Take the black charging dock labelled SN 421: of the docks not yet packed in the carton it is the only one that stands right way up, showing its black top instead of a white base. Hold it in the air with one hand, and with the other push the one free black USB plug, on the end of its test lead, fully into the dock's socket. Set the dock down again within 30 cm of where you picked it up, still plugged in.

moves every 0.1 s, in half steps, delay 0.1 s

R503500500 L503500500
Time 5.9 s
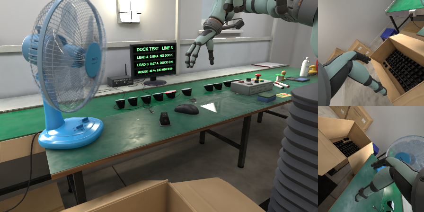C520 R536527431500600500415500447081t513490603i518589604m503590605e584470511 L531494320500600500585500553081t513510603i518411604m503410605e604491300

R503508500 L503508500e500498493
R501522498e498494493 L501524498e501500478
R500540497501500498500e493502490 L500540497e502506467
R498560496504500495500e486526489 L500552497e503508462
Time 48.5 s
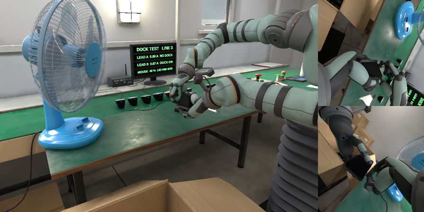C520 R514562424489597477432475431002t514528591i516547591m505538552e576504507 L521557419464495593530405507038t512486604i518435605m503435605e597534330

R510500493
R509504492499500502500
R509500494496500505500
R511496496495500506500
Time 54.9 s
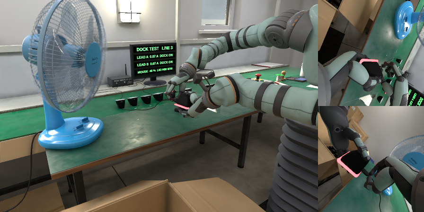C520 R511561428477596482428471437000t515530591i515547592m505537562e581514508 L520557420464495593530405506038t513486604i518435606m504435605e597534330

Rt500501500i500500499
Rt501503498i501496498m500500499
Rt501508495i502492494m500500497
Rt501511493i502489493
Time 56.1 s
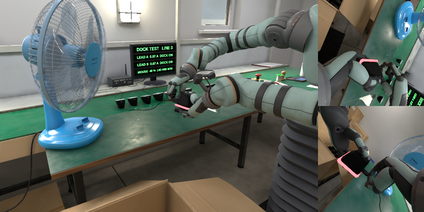C520 R511561427477596482428471437000t514532590i516545592m505537555e581514508 L520557419464495593530405506038t513486604i518435606m504435605e597534330

Rt502510495i502489493
Rt502511494i502488492m500501498
Rt502512493i502487491
hold
R505502496t503513492i503486490
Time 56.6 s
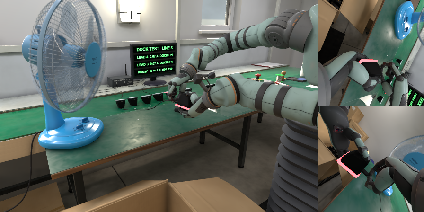C520 R511561427477596482428471437000t514532590i516545592m505538553e581515508 L520557419464495593530405507038t513486604i518435606m504435605e597534330

R505504496
R506502495
R508496496
hold
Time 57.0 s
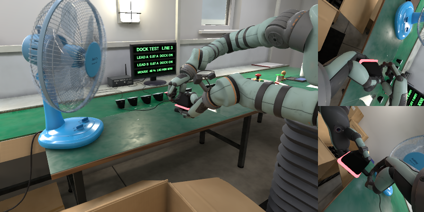C520 R511561427477596482428470437000t514532590i516545592m505538552e581515508 L520557419464495593530405507038t513486604i518435606m504435605e597534330

R508500496
R506502495
hold
hold
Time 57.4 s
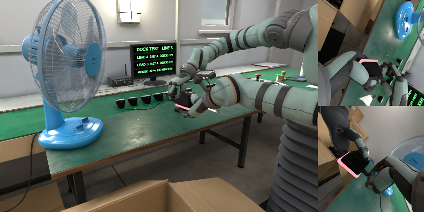C520 R512561427477596482428471437000t514532590i516545592m505538552e581515508 L521557419464495593530405507038t513486604i518435606m504435605e597534330

hold
R504500498
R502500501
R500500503
R500500503
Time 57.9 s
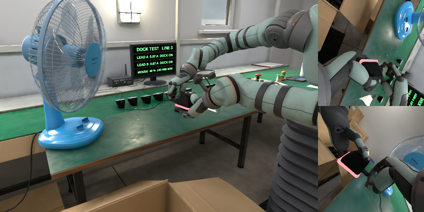C520 R511561427477596482428471437000t514532590i516545592m505538552e581514508 L520557419464495593530405507038t513486604i518435606m504435605e597534330

R499500502
R499500502
Rt501509495i502489493
Rt500506497i501493496
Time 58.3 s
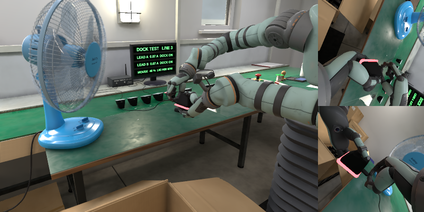C520 R511561428477596482428471437000t515532590i516545592m505538552e581514508 L520557420464495593530405506038t513486604i518435606m504435606e597534331

R503500500t500502499i500498499
Rt500499500i500501500
hold
Rt500498500i500502500
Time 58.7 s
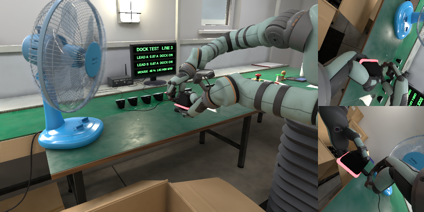C520 R511561428477596482428470437000t515531590i516545592m505538552e581514508 L520557420464495593530405506038t513486604i518435606m504435606e597534331

Rt500497500i500503500
Rt500494500i499508499m500500502
Rt500492501i499509500m500499505
Rt500495500
